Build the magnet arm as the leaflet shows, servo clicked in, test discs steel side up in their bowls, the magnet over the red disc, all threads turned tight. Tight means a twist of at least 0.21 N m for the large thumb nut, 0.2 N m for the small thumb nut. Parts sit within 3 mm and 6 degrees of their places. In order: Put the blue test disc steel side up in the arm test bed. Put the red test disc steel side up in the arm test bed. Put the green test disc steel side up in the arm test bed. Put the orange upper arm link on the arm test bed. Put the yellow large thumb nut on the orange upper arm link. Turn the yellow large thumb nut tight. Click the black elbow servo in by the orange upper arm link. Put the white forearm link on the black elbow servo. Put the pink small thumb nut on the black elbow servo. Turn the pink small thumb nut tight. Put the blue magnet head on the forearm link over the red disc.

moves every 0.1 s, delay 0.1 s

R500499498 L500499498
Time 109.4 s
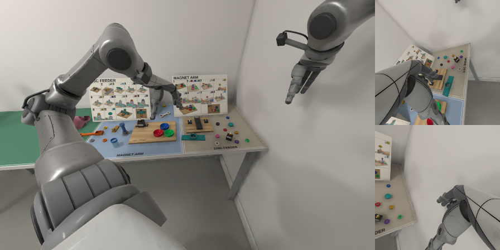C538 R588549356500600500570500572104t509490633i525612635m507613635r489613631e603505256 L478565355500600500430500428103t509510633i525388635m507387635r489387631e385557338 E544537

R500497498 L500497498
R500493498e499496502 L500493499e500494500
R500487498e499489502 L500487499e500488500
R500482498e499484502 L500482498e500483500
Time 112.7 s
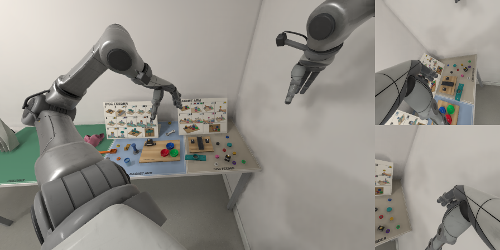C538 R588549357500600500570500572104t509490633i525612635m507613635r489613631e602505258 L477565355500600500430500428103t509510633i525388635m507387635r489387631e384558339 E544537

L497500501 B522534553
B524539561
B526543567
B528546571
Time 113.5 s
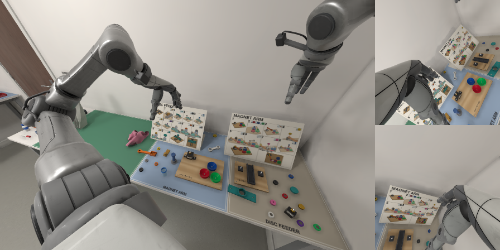C538 R587549356500600500570500572104t509490633i525612635m507613635r489613631e602505256 L477566355500600500430500428103t509510633i525388635m507387635r489387631e384558337 E544537

B529548575
B527545571
B526542566
B523538559
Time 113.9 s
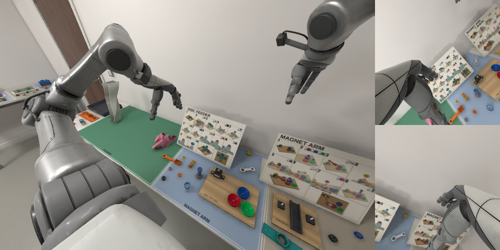C538 R588549355500600499570500572104t509490633i525612635m507613635r489613631e603505255 L477566354500600499430500428103t509510633i525388635m507387635r489387631e385558337 E544537

B520533552
B517527543
B514521533
B510514523
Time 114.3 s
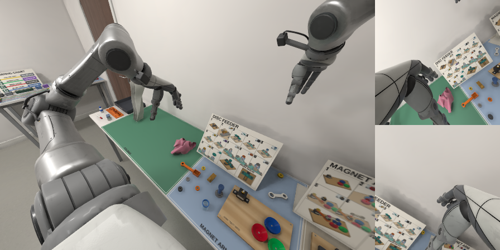C538 R588549355500600499570500572104t509490633i525612635m507613635r489613631e604505255 L478566354500600499430500428103t509510633i525388635m507387635r489387631e386557337 E544537

B505507512
hold
hold
hold
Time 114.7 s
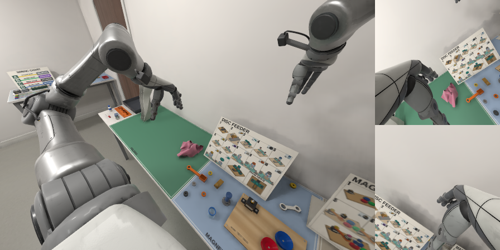C538 R588549355500600500570500572104t509490633i525612635m507613635r489613631e604505255 L478566354500600499430500428103t509510633i525388635m507387635r489387631e385557337 E544537

hold
hold
hold
hold
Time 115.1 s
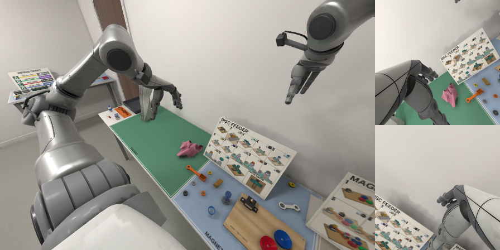C538 R588549356500600500570500572104t509490633i525612635m507613635r489613631e603505256 L477566355500600500430500428103t509510633i525388635m507387635r489387631e385558338 E544537

hold
hold
hold
E492503
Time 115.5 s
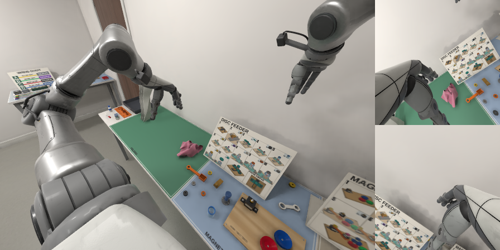C538 R588549356500600500570500572104t509490633i525612635m507613635r489613631e604505256 L478565354500600500430500428103t509510633i525388635m507387635r489387631e385557338 E544537

E469512
E437525
E404538
E380548
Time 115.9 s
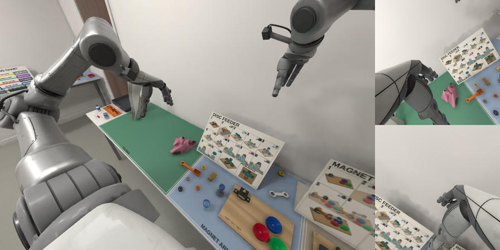C540 R573548366500600500561500579104t509490633i525612635m507613635r489613631e600504268 L464565352500600500439500421103t509510633i525388635m507387635r489387631e374557325 E538540

E372551
E379548
E402539
E437525
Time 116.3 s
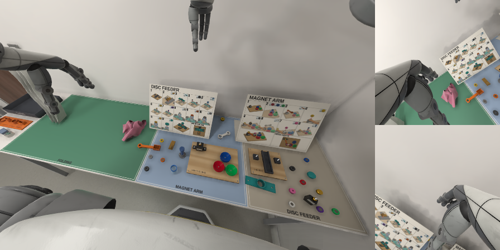C552 R495544387500600500513500599104t509490633i525612635m507613635r489613631e567500317 L407561321500600500487500401103t509510633i525388635m507387635r489387631e343553252 E508552

hold
hold
hold
hold
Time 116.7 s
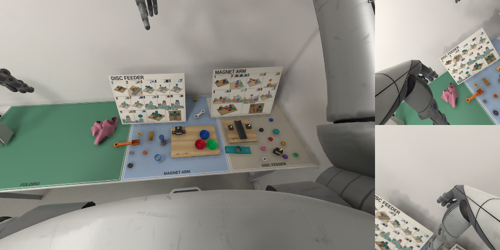C557 R462543385500600500492500600104t509490633i525612635m507613635r489613631e548499331 L391559301500600500508500400103t509510633i525388635m507387635r489387631e343551220 E495557

hold
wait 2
L502499499500500499500
L504500500500499497500
L508501502501497493500
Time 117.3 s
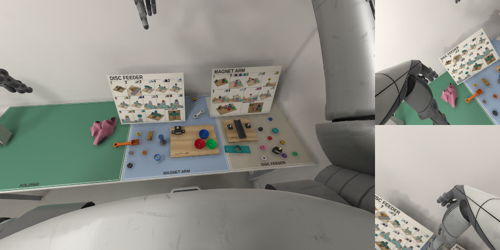C557 R462543384500600500491500600104t509490633i525612635m507613635r489613631e547499331 L391559300502600500509499400103t509510633i525388635m507387635r489387631e343551219 E495557

L512502505501495489500
L515503507501494484500
L519503508501492480500
L522502510501490475500
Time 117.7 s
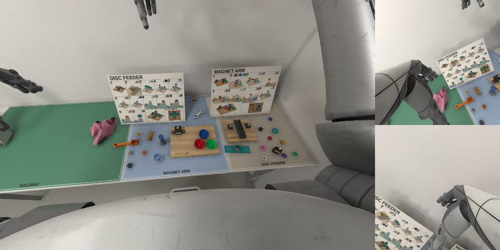C557 R462543384500600500491500600104t509490633i525612635m507613635r489613631e547499331 L397561303521598502517498401103t509510633i525388635m507387635r489387631e342553219 E495557

L524501512500489471500
L525499513498487466500
L526495515496484462500
L526492517493483458500
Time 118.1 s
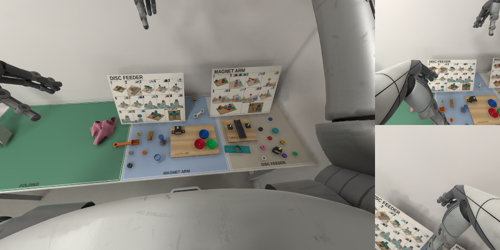C557 R462543384500600500491500600104t509490633i525612635m507613635r489613631e547499331 L409560309562578507531484406103t509510633i525388635m506387635r489387631e343560220 E495557

L524490518490482455500
L519487520487481451500
L514485523484480447500e504526500
L507486525480480445500
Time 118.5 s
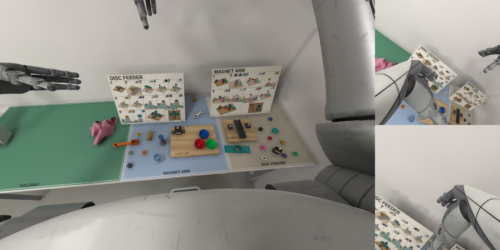C557 R462543384500600500491500600104t509490633i525612635m507613635r489613631e547499331 L419553319595523521530445422103t509510633i525388635m506387635r489387631e344569221 E495557

L500489527476481443500
L494493530473482440500
L488500532471484439500
L483509533468485438500
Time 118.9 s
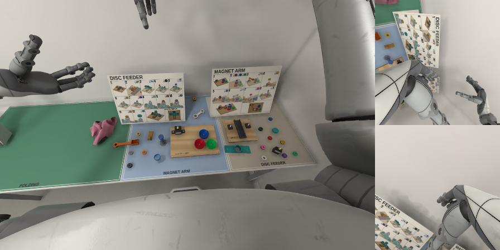C557 R462543384500600500491500600104t509490633i525612635m507613635r489613631e547499331 L417547334575457551481413454103t509510633i525388635m506387635r489387631e346580223 E495557

L481519533466487437500e511531507
L482529532466488437500e513532509
L484539530466489437500e513529509
L487547528466491438500e512526509
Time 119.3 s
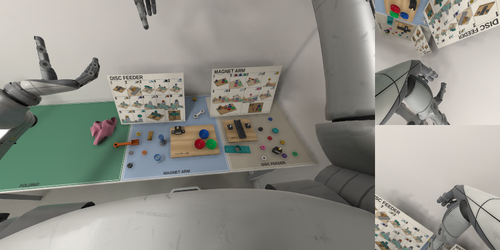C557 R462543384500600500491500600104t509490633i525612635m507613635r489613631e547499331 L406557350512451586415450483103t509510633i525388635m506387635r489387631e351593226 E495557

L493554524467492440500e513524509
L499559520468491442500e513523509
L505562515469491444500e513521510
L510562511471491446500e512519509
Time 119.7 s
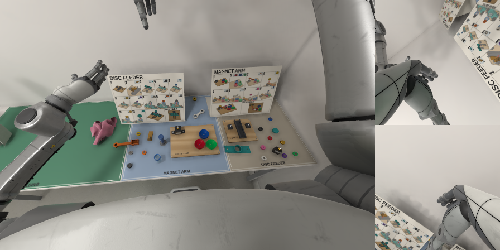C557 R461543384500600500491500600104t509490633i525612635m507613635r489613631e547499331 L402584361477506597407528477103t509510633i525388635m506387635r489387631e356604229 E495557

L514561507473490450500e513518510
L518559503474490454500e512516509
L521554500476490459500e511514509
L522550497478489463500e510512509
